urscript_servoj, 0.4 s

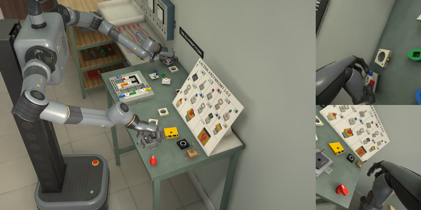R joints 40 101 -75 122 17 -34 66, 541 -402 143, 17 -31 -93, 97 22 10, 39, tips 17 8 116, 27 84 117, 6 44 75, -13 40 67. L joints 32 55 -56 80 9 -51 54, 661 397 19, 8 43 -90, -99 -4 -10, 19, tips 17 -22 108, 26 -71 109, 6 -44 75, -13 -41 66. Torso joints 769. Camera 538 -1415 1292, 2 74 -67, 100 -4 -1
servoj([0.7052, 1.7631, -1.3082, 2.1210, 0.2996, -0.5888, 1.1463]) # right
rq_move(151) # right
set_thumb([0.017, 0.008, 0.116]) # right
set_index([0.027, 0.084, 0.117]) # right
set_middle([0.006, 0.044, 0.075]) # right
set_ring([-0.013, 0.040, 0.067]) # right
servoj([0.5605, 0.9562, -0.9831, 1.3965, 0.1566, -0.8923, 0.9504]) # left
rq_move(205) # left
set_thumb([0.017, -0.022, 0.108]) # left
set_index([0.026, -0.071, 0.109]) # left
set_middle([0.006, -0.044, 0.075]) # left
set_ring([-0.013, -0.041, 0.066]) # left
set_torso([0.769])

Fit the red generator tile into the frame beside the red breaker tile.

servoj([0.7060, 1.7616, -1.3083, 2.1202, 0.3011, -0.5899, 1.1447]) # right
rq_move(152) # right
set_middle([0.006, 0.044, 0.074]) # right
set_ring([-0.013, 0.040, 0.066]) # right
servoj([0.5604, 0.9549, -0.9837, 1.3935, 0.1563, -0.8902, 0.9505]) # left
rq_move(224) # left
set_thumb([0.018, -0.027, 0.108]) # left
set_index([0.026, -0.065, 0.109]) # left
